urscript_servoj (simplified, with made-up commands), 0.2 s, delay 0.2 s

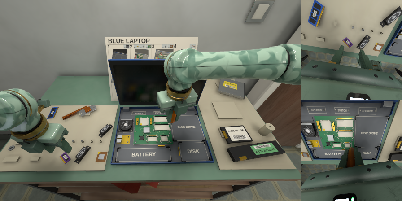R joints 101 28 -98 110 122 -100 99, 423 -82 122, -1 0 -100, 24 -97 0, 16. L joints 105 74 -112 136 108 -93 88, 333 296 82, 0 0 -100, -5 -100 0, 47. Torso joints 323. Base. Head -1 47. Camera 151 -1 509, 68 -1 -73, -1 -100 0
right: servoj([1.7598, 0.4844, -1.7092, 1.9230, 2.1264, -1.7435, 1.7236])
right: rq_move(217)
left: servoj([1.8286, 1.2913, -1.9626, 2.3808, 1.8823, -1.6205, 1.5349])
left: rq_move(146)
set_torso([0.323])
set_base([0.000, 0.000, 0.0000])
set_head([-0.0136, 0.8251])

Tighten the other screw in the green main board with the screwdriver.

right: servoj([1.6989, 0.4894, -1.6216, 1.9215, 2.1447, -1.8506, 1.1762])
right: rq_move(225)
left: servoj([1.8280, 1.2913, -1.9630, 2.3806, 1.8814, -1.6200, 1.5345])
set_base([0.000, 0.000, 0.0001])
set_head([-0.0159, 0.8262])
